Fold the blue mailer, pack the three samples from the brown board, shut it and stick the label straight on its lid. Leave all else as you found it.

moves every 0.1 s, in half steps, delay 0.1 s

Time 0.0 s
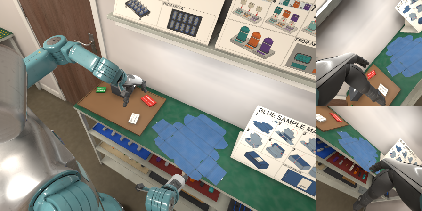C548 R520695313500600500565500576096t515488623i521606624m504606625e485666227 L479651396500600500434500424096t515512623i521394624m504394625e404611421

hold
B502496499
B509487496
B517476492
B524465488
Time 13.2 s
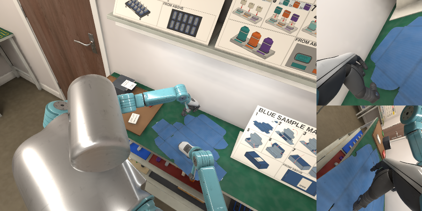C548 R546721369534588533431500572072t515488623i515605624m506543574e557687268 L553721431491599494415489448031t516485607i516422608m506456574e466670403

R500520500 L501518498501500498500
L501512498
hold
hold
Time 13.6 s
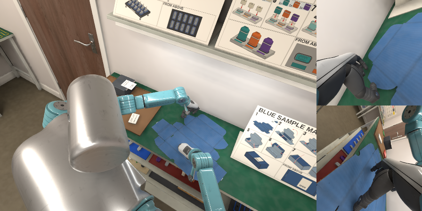C548 R546724369534588534431500572073t514487623i514605624m506543574e556688267 L553724430492599495415490448031t516485607i516422608m506456574e466671402

Ri502500500 L501500502
Rt502502501
hold
Rt503502501i503500500
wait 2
Rt503503501
hold
Rt503503501i503497501
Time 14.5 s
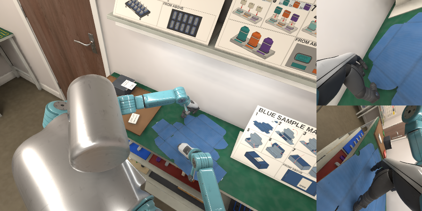C548 R546724369534588534431499572073t514487623i515606623m506543574e556688267 L553725431492600495415490448031t516485607i516422608m506456574e466671402

Ri503495502
Ri503493502
R501512498i503492503
Rt503504502i502490503
Ri503489503
Rt504505502i503488503
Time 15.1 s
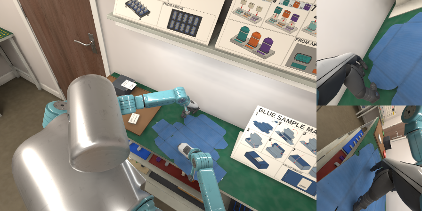C548 R545724370534588534431499572073t515486622i515604624m506543574e556688267 L553725431492600495415490448031t516485607i516422608m506456574e466671402

Ri503487504
Rt503506502i502486504
hold
hold
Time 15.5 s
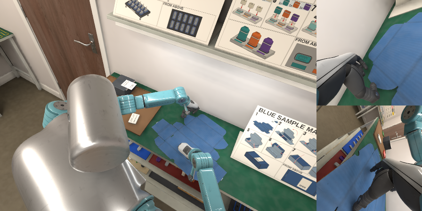C548 R545724370534588535431498572071t515486623i515602625m506543574e556688267 L553725431492600495415490448031t516485607i516422608m506456574e466671402

R503516497496502499500 L500508500
R502520499t504506502i503489502 L501514498
L501516498
Rt504507502i503490502 L500514500
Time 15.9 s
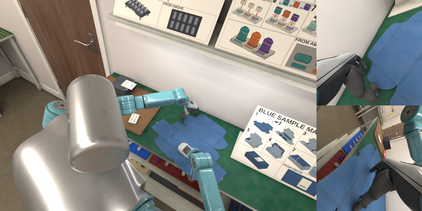C548 R545724370534587535431498572070t515487623i515600625m506543574e556688267 L553726430492600495415490448031t516485607i516422608m506456574e466672402

R505520497 L497508497
L494504492
L493502488
Rt505508503 L492500485
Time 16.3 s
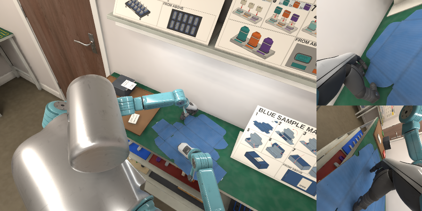C548 R545724370534587535431498572070t515486622i515601625m506543574e556688267 L551727429492600495415490448031t516485607i516421608m506456574e465673402

L495492488497500503500
Rt505509503 L496480491493502508500i501504499
L496464491488502507500i501507498
L493454488482502505500i502509498
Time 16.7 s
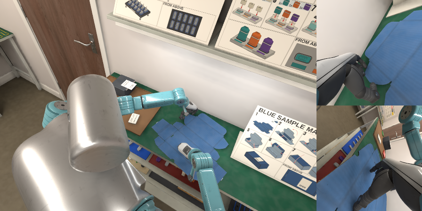C548 R545724370534587535431498572070t515487623i515601625m506543574e556688267 L550724428489599492416486448034t516485607i515415609m506456574e464673403

L487448481479504502500i502511498
Ri504489503 L480446475479508500500i502513497
L474448469482510499500i503515497
L467452463482512497500i503518497
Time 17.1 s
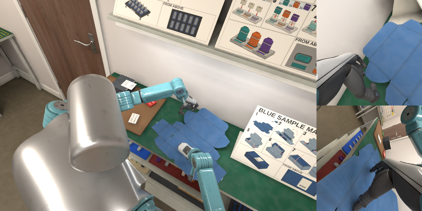C548 R545724370534587535431498572070t515487623i516600625m506543574e556688267 L547712425489597480415481451035t516485607i515413608m506456574e462670407

Rt504509503 L460458457486512492500i503517497
Ri503490502 L456460458492510485500i501507499e439530522
L455462462493510481500i499495502
Ri503490502 L454468459493510481500i498492503
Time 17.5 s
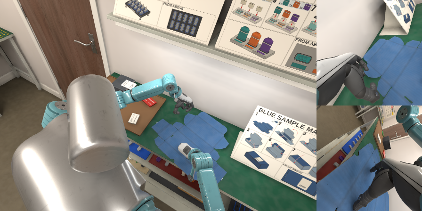C548 R545724370534587535431498572069t515488623i516601625m506543574e556688267 L539702417496596474410485459027t516485607i518430605m506456574e453675411

L455476455492512483500
L455482454492516485500
L455490454490524491500
Ri503489502 L457498456491532495500i500499500
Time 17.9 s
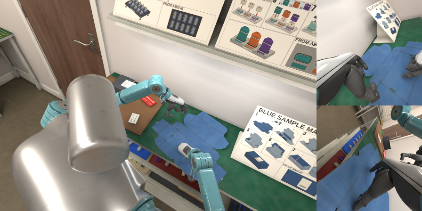C548 R545724370534587535431498572069t515488623i516601625m506543574e556688267 L529697407505595469405495469030t516485607i516422608m506456574e440682413

L457508460494542498500
Rt505508502 L462516468498550501500t499502502i499497502
Ri502489503 L477528479508556500500
L493538490517560499500i499498502
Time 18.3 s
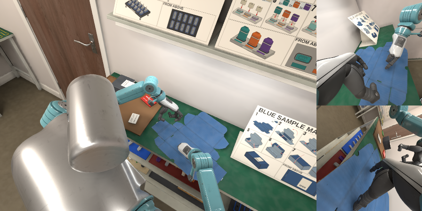C548 R545724370534587535431498572069t515488623i516601625m506543574e556688267 L520699399495594467400495501032t516485608i516420609m506456574e433684413

L506546500522558496500i500500501
L517552507523550494500
Rt505508503 L521554513521536492500
L523552515521524492500
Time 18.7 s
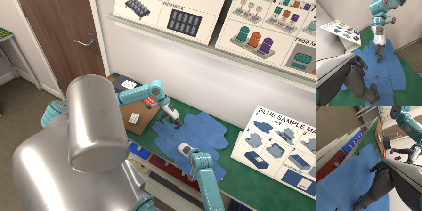C548 R545724370534587535431498572069t515488623i515601625m506543574e556688267 L521709399489598486408495538034t515487609i515420610m506456574e437683413

Ri503490502 L519548512522512490500
L516542509522504490500
L509530505
L505514504
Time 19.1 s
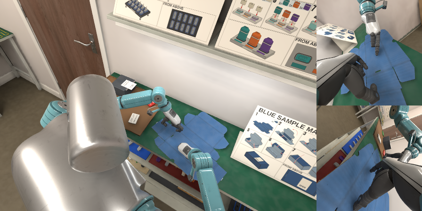C548 R545724370534587535431498572069t515488623i515601625m506543574e556688267 L524719402495600501411495545034t515487609i515420610m506456574e438685411

L516498515
Rt506507502 L531490530500498500500
Ri503489502 L538498540502492501500
L532510547498482499500t501498498i501502497
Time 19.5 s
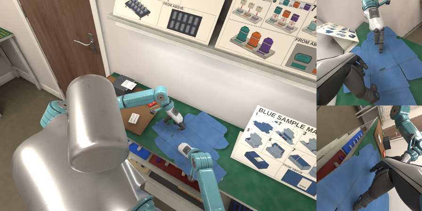C548 R545724370534587535431498572069t515488623i515601625m506543574e556688267 L529718406495600502410495544034t515487609i515420610m506456574e441683411

L501524552484458497500t500496499i500503499
L467532555470434497500t500498498i500501498
L452532549462414495500i500500499
L459526534462402495500
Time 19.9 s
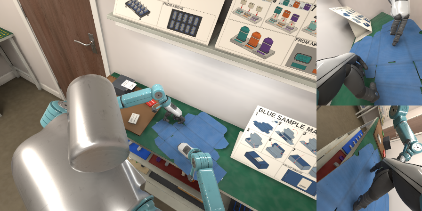C548 R545724370534587535431498572069t515488623i515600625m506543574e556688267 L527723416499599486400500509030t515484607i516422608m506456574e438685411

L484516504467396492500
L508506481474402490500
L514500481486438492500
L509500492
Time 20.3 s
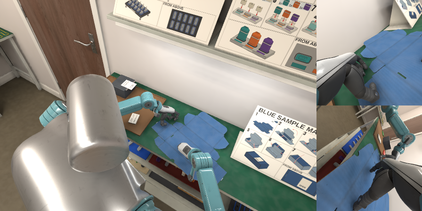C548 R545724370534587535431498572069t515488623i515600625m506543574e556688267 L525726416521593470418500442030t515484607i516422607m506456574e425696403

L504502499500496500500
hold
hold
hold
hold
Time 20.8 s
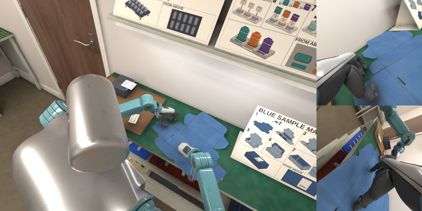C548 R545724370534587535431498572069t515488623i515601625m506543574e556688267 L526725415523593471421500439030t515484607i516422607m506456574e425698400

hold
hold
Rt505507501
Rt505506501
Rt505505501
Rt505505501
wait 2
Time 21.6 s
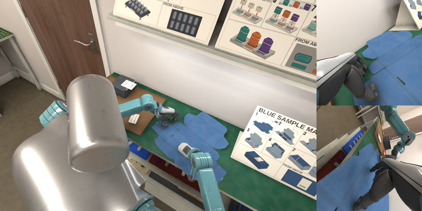C548 R545724370535587534431499572069t515488623i515601625m506543574e556688267 L526725415523593471421501439030t515484607i516422607m506456574e426698400

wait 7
Rt506504500
hold
hold
hold
Rt507504501
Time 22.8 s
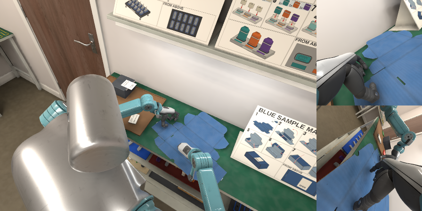C548 R545724370534587535431499572069t515488622i516601625m506543574e556688267 L526725415523593471421500439030t515484607i516422607m506456574e426698400

hold
Rt505504501
hold
hold
Rt504504501
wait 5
L502484528504504507500
L510468557513506514500
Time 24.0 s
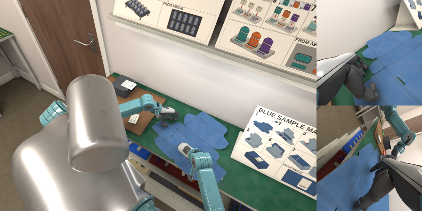C548 R545724370535587534431499572069t515488622i515601625m506543574e556688267 L526725415523593471421500439030t515484607i516422607m506456574e426698400

L544464578517508520500
L579474578520510525500
L599492554520510525500
L602510528520508525500
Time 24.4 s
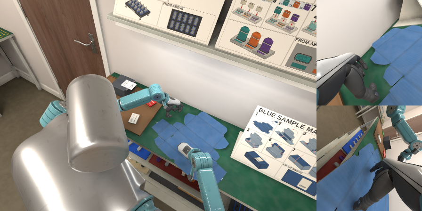C548 R545723370535587534431499572069t515488622i515601625m506543574e556688267 L533719430509598480418496443030t515484607i516422607m506456574e441687408

L588522507519508520500
L564526489516506515500
L537530482510504509500
L519528485505502504500
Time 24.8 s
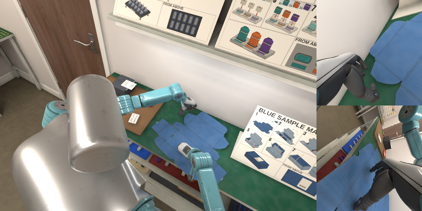C548 R545723370535587534431499572069t515488622i515601625m506543574e556688267 L550722433493599492416490447030t515484607i516422607m506456574e464673403

L507524492
L502518494
L499512496
L498508493t501500500
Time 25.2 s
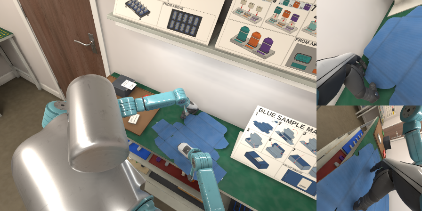C548 R545723370535587534431499572069t515488622i515601625m506543574e556688267 L552727430491599495415490448030t515484607i516422607m506456574e467673400

L495506490
L491504487
L491498487499500502500t501501500
L496488493496500505500
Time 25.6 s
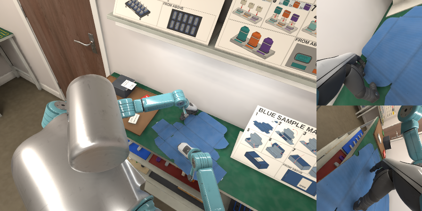C548 R545723370535587534431499572069t515488622i515601625m506543574e556688267 L551727428492600495415490448030t516484607i516421607m506456574e464676400

L497474495492500506500t500501500
L497460495486500506500t499500500i500501500m500500501
L492452493482502505500
L487446488479504502500
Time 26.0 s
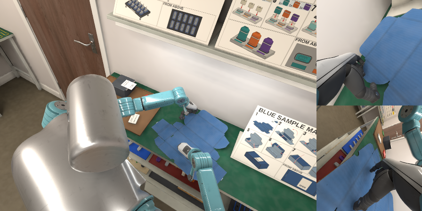C548 R545723370535587534431499572069t515488622i515601625m506543574e556688267 L549722426488599489416484448031t516485607i516421608m506456574e465674401

L478444483480506498500
L473444478485508495500i500502499
L468448474488508492500
L463452468491508487500
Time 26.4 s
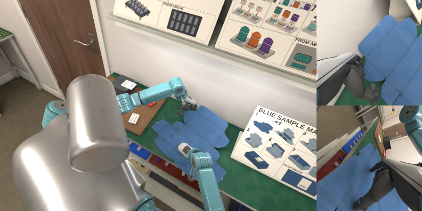C548 R545723370535587534431499572069t515488622i515601625m506543574e556688267 L545710422488597477414478454031t516485607i516420608m506456575e461674405

L459458463492508483500i500503499
L456466460494508479500
L454472457494510479500
L455478455494514484500i500503499
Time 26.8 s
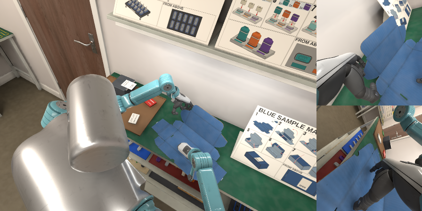C548 R545723370535587534431499572069t515488622i515601625m506543574e556688267 L536701414499596472409487460031t516485607i516421608m506456575e450682407

L455486454493520488500e451524502
L455494454492526493500
Rt504504500 L456504458490534497500i500503500
L459512461494544500500
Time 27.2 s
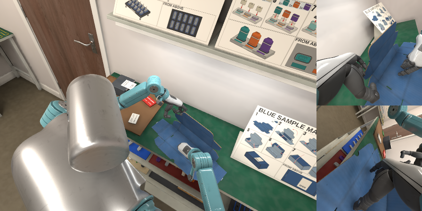C548 R545723370535587534431499572068t515488622i515601625m506543574e556688267 L526697404504595468404495474031t516485607i516422607m506456575e439688408

L467522470502554501500t500502502i500500503
L482534482513560500500i499498504
L497544495521560498500
L512552503522554496500i500498503
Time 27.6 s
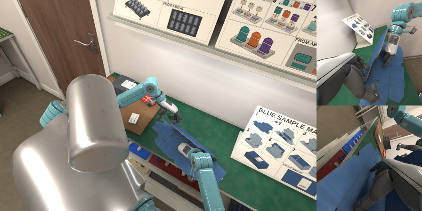C548 R545724370535587534431499572068t515489622i515601625m506543574e556688267 L519701398493595471401496511032t516486608i516422609m506456575e436688409

L517562507522546496500i500498503
L520568510522532496500i500497503
L518564509522520496500i499496503
L517558507523510494500
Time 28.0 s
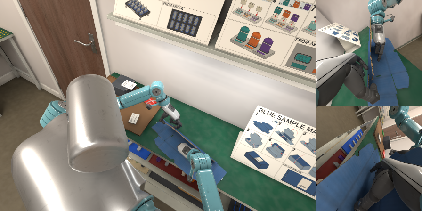C548 R545724370536586536431498573068t514489622i515600625m506543574e555689267 L522711401492599489409497541033t516486609i515421611m506456575e439686409

L512546503519504493500
L506534502511500497500i500497501
L507526510i499493502
L521516527i498491503
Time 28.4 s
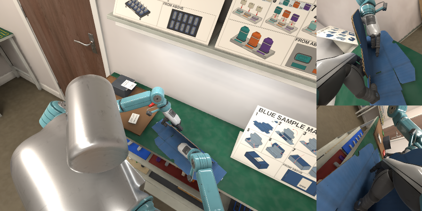C548 R545724370535587535431499573068t514489622i515600625m506543574e555688267 L524717401498600501411498545031t516486609i516425609m506456575e438688407

L535512544503494505500i497489504
L542516550501486504500i497491503
Rt505503501 L525516551493470502500t500498500i500502501
L488524555480446498500t500494499i501510498m500500498
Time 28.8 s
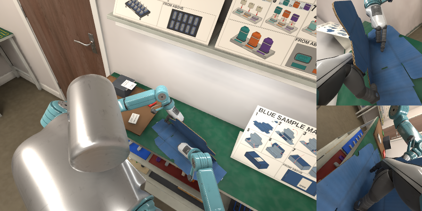C548 R545724370535587535431499573068t514489622i515600625m506543574e556688267 L530719408496600501409496542036t515486609i514415612m506456575e444686408

L461530555468424497500t501489498i503517496m500500497
L455528547464408496500t501485497i503518494m500500497
L470522524464398494500t501489497i502511496m500500497
L495512494469396491500t500508500i499492499m500500502e459562434
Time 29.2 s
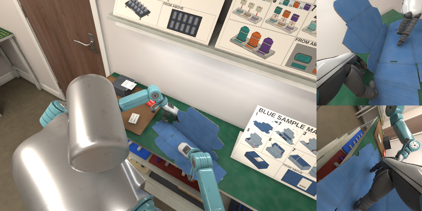C548 R545723370535587534431499572068t515489622i515600625m506543574e556688267 L524725418505597477401501483015t516474607i517433608m506456572e430695404

L513504479478416489500i498487501
L512500487490454493500
hold
Ri504490503
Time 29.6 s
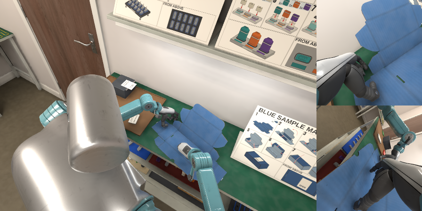C548 R545723370535587534431499573067t515489622i515600625m506543574e556688267 L525725415523593470421501439029t516483607i516423608m506456574e428702394

hold
hold
hold
Ri503490502 L502504501
L504504501
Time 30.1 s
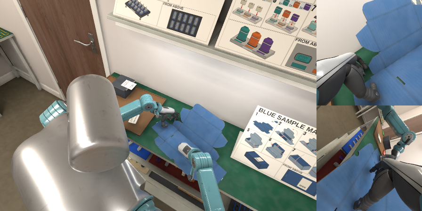C548 R545723370535587534431499573067t515489622i516600626m506543574e556688267 L525725415524593471421501439031t516484607i516421608m506456574e428702394

Ri503491502
L502502501
hold
hold
hold
Ri503490502
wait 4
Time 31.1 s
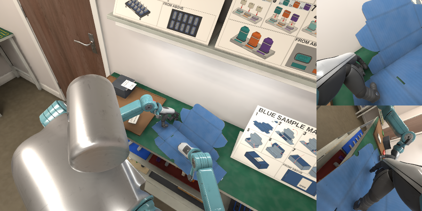C548 R545723370535587534431499572067t515489622i515600625m506543574e556688267 L526726415524593471421501439031t516484607i516421608m506456574e428702394

hold
hold
hold
hold
hold
hold
Ri502490502
hold
hold
hold
hold
hold
Ri503490502
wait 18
Ri504490502
hold
hold
hold
hold
hold
hold
hold
hold
hold
Ri503490502
hold
hold
hold
hold
hold
hold
hold
hold
hold
hold
hold
hold
hold
hold
Ri502490502
hold
hold
hold
hold
hold
L515502486499488502500
L523500471499478502500
